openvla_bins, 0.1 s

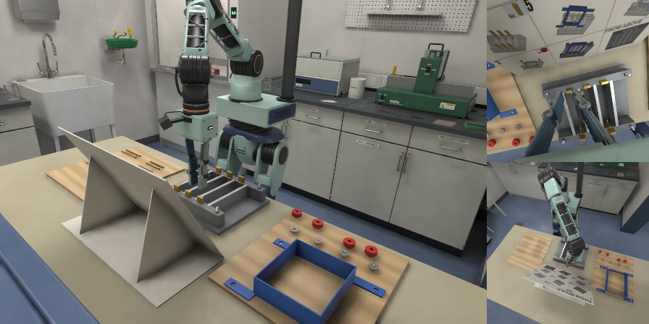R -121 45 862, -3 92 40, -77 -28 57, 22. Base. Camera 521, 3 -92 -40

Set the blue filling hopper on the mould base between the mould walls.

128 128 128 128 128 128 41 128 132 128
